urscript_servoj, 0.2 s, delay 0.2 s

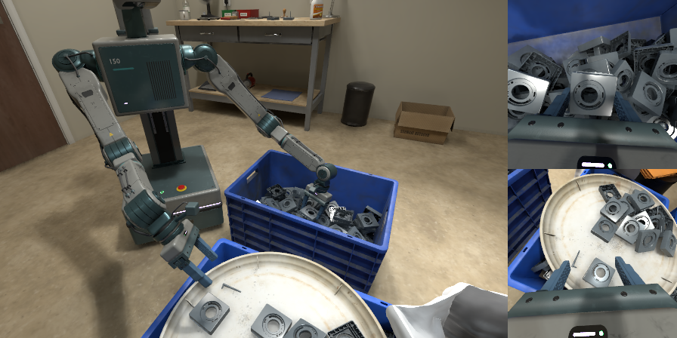R joints 51 -19 46 16 -67 113, 815 87 450, 38 53 -76, 92 -31 25, 80. L joints 13 39 53 55 -79 -92, 476 590 187, 3 -27 -96, -91 -41 9, 74. Torso joints 309. Camera 1220 76 983, -80 26 -54, 32 95 -2
servoj([0.8895, -0.3249, 0.7989, 0.2804, -1.1759, 1.9675]) # right
rq_move(69) # right
servoj([0.2219, 0.6863, 0.9319, 0.9663, -1.3796, -1.6075]) # left
rq_move(83) # left
set_torso([0.309])

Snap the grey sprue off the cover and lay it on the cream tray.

servoj([0.2201, 0.6866, 0.9348, 0.9668, -1.3802, -1.6057]) # left
rq_move(32) # left
